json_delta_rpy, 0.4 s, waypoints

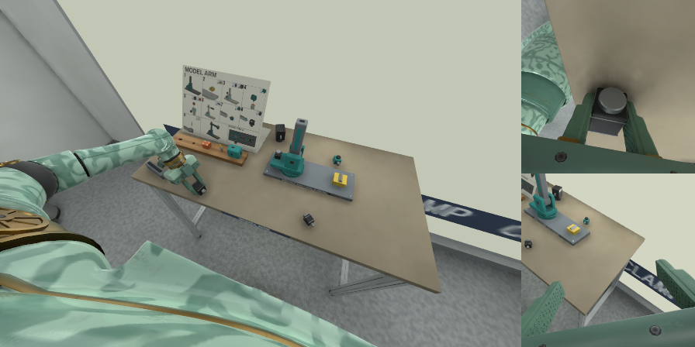R 290 -471 353, 77 40 -50, 61 -69 38, 110. L 382 384 16, -9 -44 -90, 98 -19 0, 33. Base. Head 21 52. Camera 125 27 580, 57 22 -79, 36 -93 0

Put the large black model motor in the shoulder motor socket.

{"right": {"position": {"x": 0.0, "y": -0.1, "z": -0.1}}, "left": {"position": {"x": 2.5, "y": -10.0, "z": 31.5}, "rotation": {"roll": 1.1, "pitch": -5.4, "yaw": -8.7}, "grip": 0.26}}
